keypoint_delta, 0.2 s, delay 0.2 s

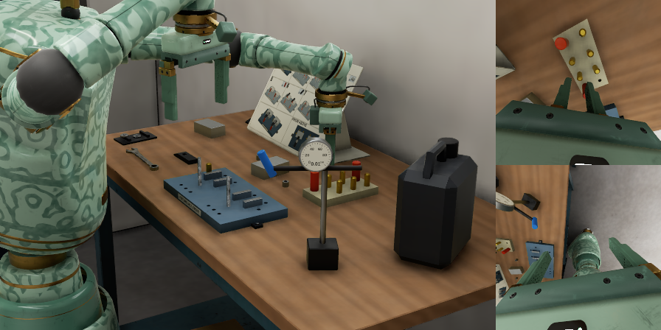R -85 383 1298, -1 100 0, -63 0 -77, 110. L 177 627 1710, 1 100 0, -12 1 -99, 27. Base. Camera 716, 0 35 94, 100 1 0

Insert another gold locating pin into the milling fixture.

R500500500 L499544497499499498499500498 B500500500
